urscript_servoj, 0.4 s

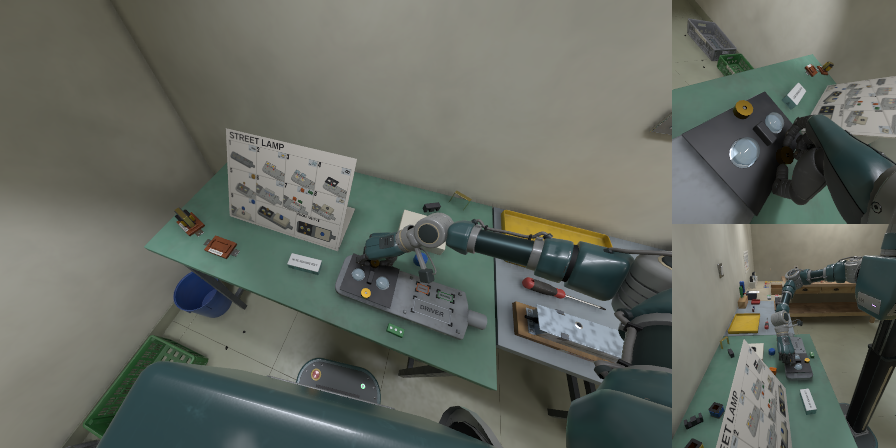R joints 73 47 -105 105 99 -36 -52, 424 -42 894, 5 2 -100, -10 99 2, 15, tips 15 27 106, 21 68 109, 7 45 69, -10 42 62, -21 41 56. Torso joints 800. Base. Camera 124 11 1510, 56 12 -82, 20 -98 0
servoj([1.2700, 0.8170, -1.8411, 1.8353, 1.7280, -0.6264, -0.9032])
rq_move(216)
set_thumb([0.015, 0.027, 0.106])
set_index([0.021, 0.068, 0.109])
set_middle([0.007, 0.045, 0.069])
set_ring([-0.010, 0.042, 0.062])
set_little([-0.021, 0.041, 0.056])
set_torso([0.800])
set_base([0.000, 0.000, 0.0000])

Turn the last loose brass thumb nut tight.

servoj([1.2700, 0.8170, -1.8406, 1.8345, 1.7283, -0.6263, -0.9036])
rq_move(252)
set_thumb([0.008, 0.037, 0.105])
set_index([0.027, 0.056, 0.106])
set_middle([0.007, 0.045, 0.068])
set_base([0.000, 0.000, -0.0005])
